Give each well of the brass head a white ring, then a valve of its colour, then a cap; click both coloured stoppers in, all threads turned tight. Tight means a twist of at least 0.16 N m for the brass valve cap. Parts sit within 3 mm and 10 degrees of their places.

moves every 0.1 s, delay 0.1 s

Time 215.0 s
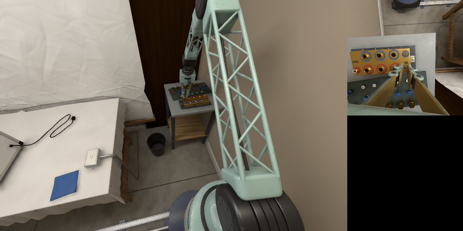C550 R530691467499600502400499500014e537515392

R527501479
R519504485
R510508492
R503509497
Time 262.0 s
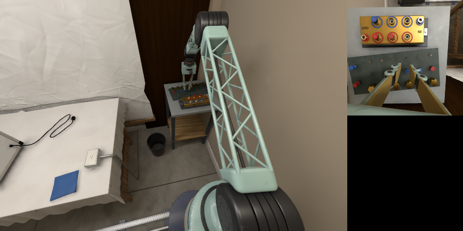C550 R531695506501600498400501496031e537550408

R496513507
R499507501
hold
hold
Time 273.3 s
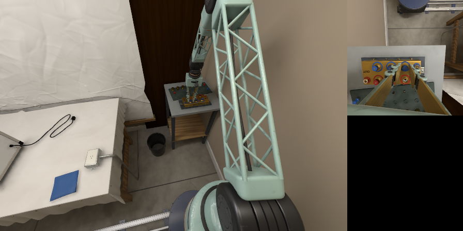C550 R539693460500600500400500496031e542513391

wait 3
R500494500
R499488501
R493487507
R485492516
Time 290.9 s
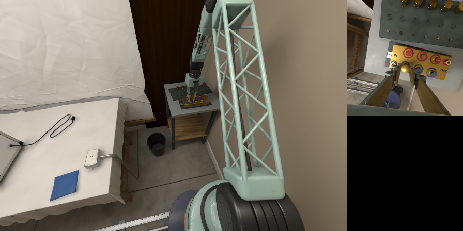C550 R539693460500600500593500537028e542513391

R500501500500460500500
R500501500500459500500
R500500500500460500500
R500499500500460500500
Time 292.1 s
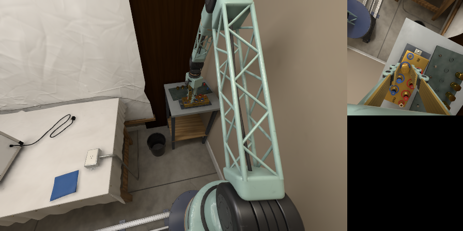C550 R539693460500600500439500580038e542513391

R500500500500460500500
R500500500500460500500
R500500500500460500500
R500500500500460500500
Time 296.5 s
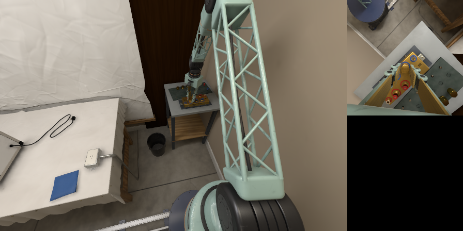C550 R539693460500600500437500578032e542513391

R500500500500540500500
R500500500500540500500
R500500500501541500500
R500500500500541500500
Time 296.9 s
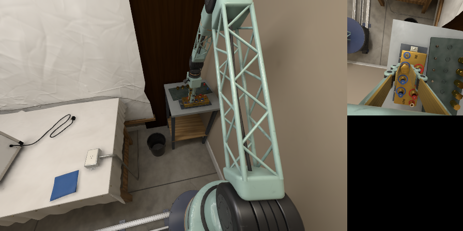C550 R539693460500600500494500600032e542513391

R500500500500540500500
R500500500501540500500
R500500500500541500500
R500500500500541500500
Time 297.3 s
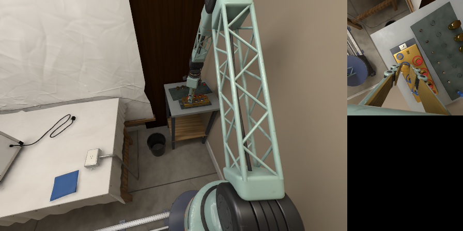C550 R539693460500600500553500585032e542513391

R500500500501541500500
R500500500500541500500
R500500500500541500500
R500500500500533500500
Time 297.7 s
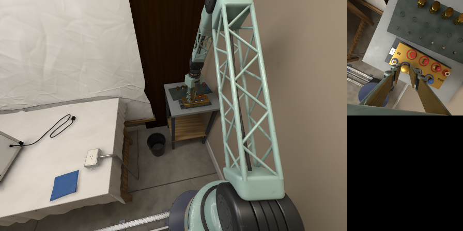C550 R539693460500600500592500538032e542513391

R500500500500517500500
hold
hold
R500500500500498500510
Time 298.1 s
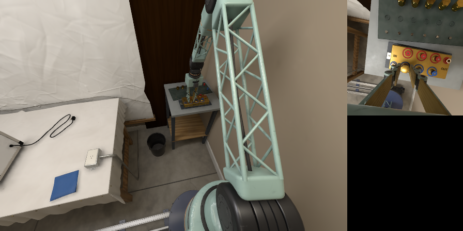C550 R539693460500600500597500524032e542513391

R500500500500494500506
R500500500500480500500
R500500500500466500500
R500500500500460500500
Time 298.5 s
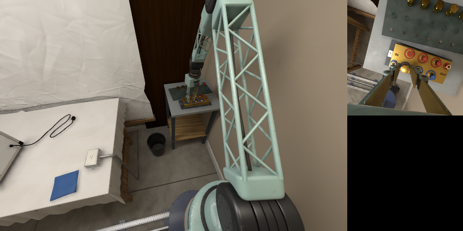C550 R539693460500600500586500551038e542513391

R500500500500460500500
R500500500500460500500
R500500500500460500500
R500500500500460500500
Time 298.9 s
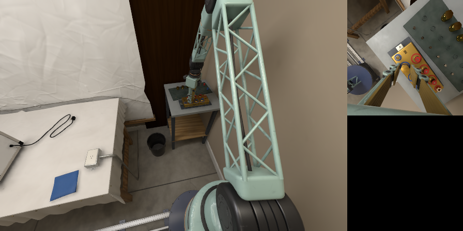C550 R539693460500600500541500591038e542513391

R500500500500460500500
R500500500500459500500
R500500500500460500500
R500500500500460500500
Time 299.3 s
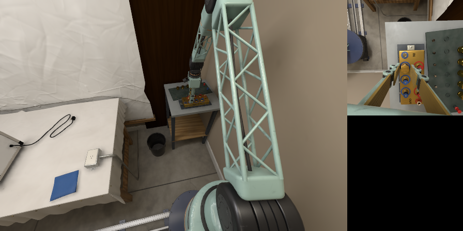C550 R539693460500600500482500598038e542513391

R500500500500460500500
R500500500500460500500
R500500500500459500500
R500500500500459500500
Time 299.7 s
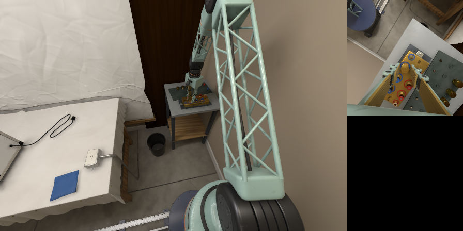C550 R539693460500600500428500570038e542513391

R500500500500460500500
R500500500500460500500
R500500500500460500500
R500500500500460500500
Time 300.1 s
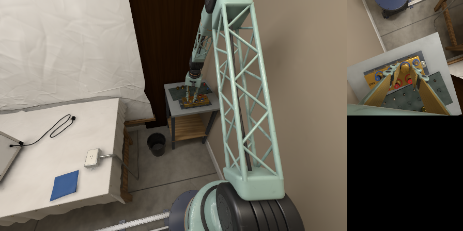C550 R539693460500600500401500515038e542513391

R500500500500460500500
R500500500500459500500
R500500500500459500500
R500500500500460500500
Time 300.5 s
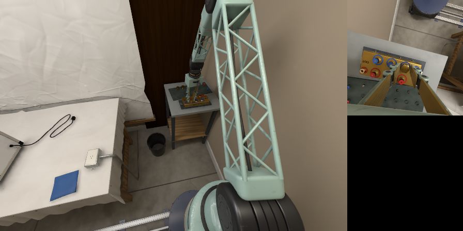C550 R539693460500600500411500455038e542513391

R500500500500460500500
R500500500500460500500
R500500500500460500500
R500500500500460500500
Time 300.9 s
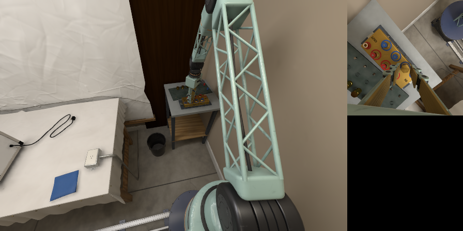C550 R539693460500600500452500412038e542513391

R500500500500459500500
R500500500500459500500
R500500500501460500500
R500500500501460500500
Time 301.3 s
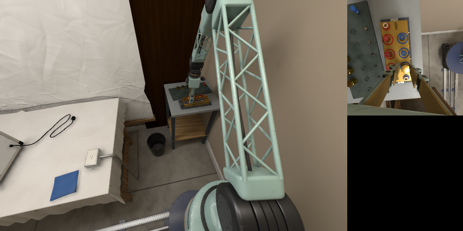C550 R539693460500600500512500401038e542513391

R500500499500460500500
R500500500500460500500
R500500500500460500500
R500500500500460500500
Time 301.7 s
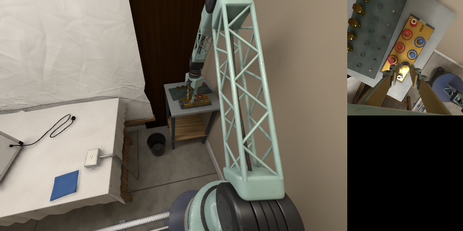C550 R539693460500600500567500426038e542513391

R500500500500460500484
R500500500500469500500
R500500500500484500500
R500500500500505500500
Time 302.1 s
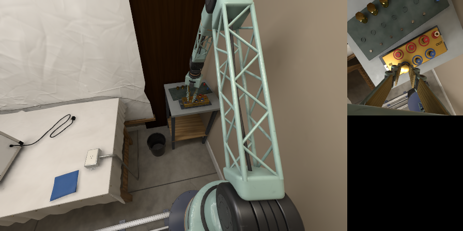C550 R539693460500600500592500462028e542513391

R500500500500527500500
R500500500500539500500
R500500500500541500500
R500500500500541500490
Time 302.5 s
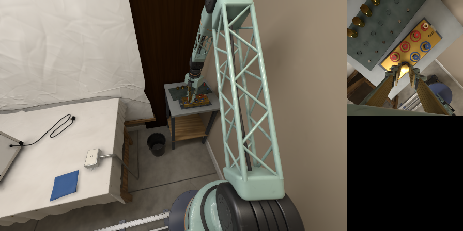C550 R539693460500600500563500423028e542513391

R500500500500541500500
R500500500500541500500
R500500500500541500500
R500500500500541500500
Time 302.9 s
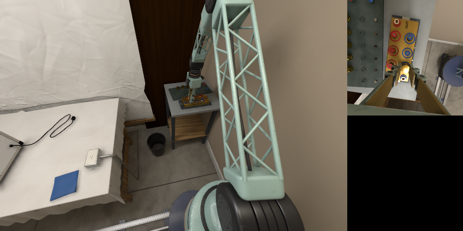C550 R539693460500600500506500400028e542513391

R500500500500540500500
R500500500500540500500
R500500500500541500500
R500500500500541500500
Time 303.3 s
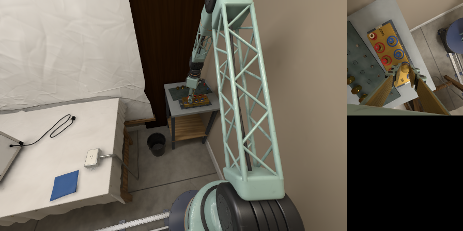C550 R539693460500600500447500415028e542513391

R500500500500541500500
R500500500500541501500
R500500500500540500500
R500500500500540500500
